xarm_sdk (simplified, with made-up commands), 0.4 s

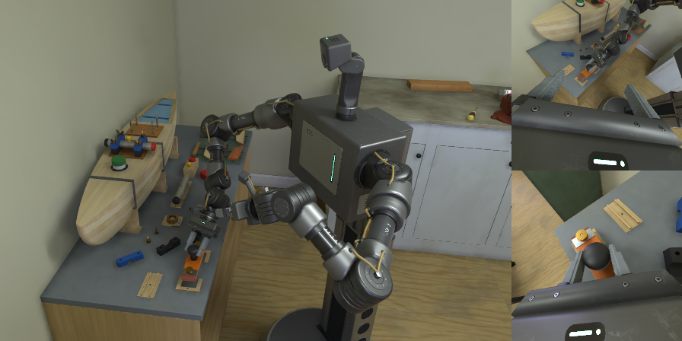R 486 -224 98, 64 40 -66, 53 -85 -1, 44. L 457 85 488, 0 -82 -57, -100 1 -3, 110. Base. Camera 938 1053 1273, -41 -75 -52, -89 46 4
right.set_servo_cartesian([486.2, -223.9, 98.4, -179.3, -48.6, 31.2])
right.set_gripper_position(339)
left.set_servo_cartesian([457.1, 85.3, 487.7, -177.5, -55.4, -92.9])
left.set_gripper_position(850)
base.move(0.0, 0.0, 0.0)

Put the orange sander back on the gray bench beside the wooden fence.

right.set_servo_cartesian([485.9, -223.5, 84.2, -179.3, -48.7, 31.2])
right.set_gripper_position(261)
left.set_servo_cartesian([456.7, 85.5, 487.7, -177.4, -55.4, -92.9])
